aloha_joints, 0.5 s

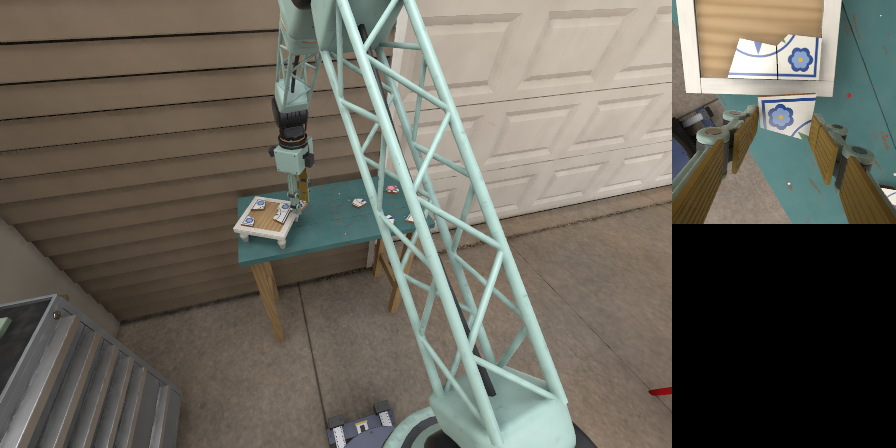R joints -8 46 93 0 41 -48, 864 113 145, 0 0 -100, 83 -56 0, 60. Torso joints 166. Camera 59 189 800, 70 -18 -69, -26 -97 0
[-0.136, 0.810, 1.621, -0.007, 0.713, -0.839, 0.34, 0.166]

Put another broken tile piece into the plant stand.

[-0.198, 0.800, 1.643, -0.003, 0.700, -1.520, 0.29, 0.166]
